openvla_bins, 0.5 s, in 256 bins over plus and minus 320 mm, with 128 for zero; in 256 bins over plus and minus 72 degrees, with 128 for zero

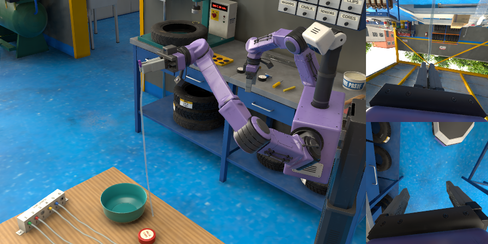R 343 -184 2145, -3 87 50, -36 45 -81, 94. L -119 -169 1312, -84 30 -46, 54 34 -77, 8. Base. Camera 1951, 3 -87 -50

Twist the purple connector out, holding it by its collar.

128 128 128 128 128 128 255 118 111 132 129 117 134 0 128 128 128
